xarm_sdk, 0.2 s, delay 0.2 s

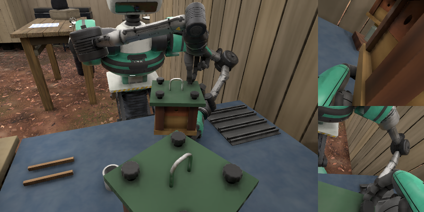R 439 122 257, 0 1 -100, -81 59 0, 20, tips 14 28 124, 24 63 126, 6 63 125, -10 41 65, -21 39 58. L 474 63 58, -1 -95 -30, -100 1 0, 78, tips 15 2 124, 23 -91 126, 6 -91 126, -10 -43 56, -22 -42 51. Base. Camera 994 -168 513, -82 26 -51, 30 95 0
right.set_servo_cartesian([439.1, 121.6, 257.1, 180.0, 0.4, -126.2])
right.set_gripper_position(174)
right.move_thumb(14.2, 28.3, 124.1)
right.move_index(23.9, 62.9, 125.5)
right.move_middle(6.4, 63.0, 124.9)
right.move_ring(-9.9, 40.6, 65.0)
right.move_little(-21.1, 39.1, 58.5)
left.set_servo_cartesian([474.2, 62.9, 57.6, -179.5, -72.5, -91.0])
left.set_gripper_position(691)
left.move_thumb(15.0, 2.1, 124.3)
left.move_index(23.4, -90.9, 125.6)
left.move_middle(5.8, -91.1, 125.5)
left.move_ring(-9.9, -42.8, 55.6)
left.move_little(-21.7, -41.9, 50.7)
base.move(0.0, 0.0, 0.0)

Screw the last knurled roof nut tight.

right.set_servo_cartesian([440.4, 121.1, 257.4, 179.9, 0.4, -175.6])
right.set_gripper_position(35)
right.move_thumb(17.2, 45.0, 118.9)
right.move_index(22.4, 53.0, 122.4)
right.move_middle(6.0, 55.8, 121.8)
right.move_ring(-9.9, 40.5, 60.8)
right.move_little(-20.0, 39.2, 54.3)
left.set_servo_cartesian([474.2, 62.8, 57.6, -179.8, -72.5, -90.6])
left.set_gripper_position(562)
left.move_thumb(17.6, -33.0, 122.5)
left.move_index(22.3, -72.0, 124.8)
left.move_middle(5.7, -73.2, 122.9)
left.move_ring(-10.1, -42.6, 55.7)
left.move_little(-21.2, -41.5, 51.0)
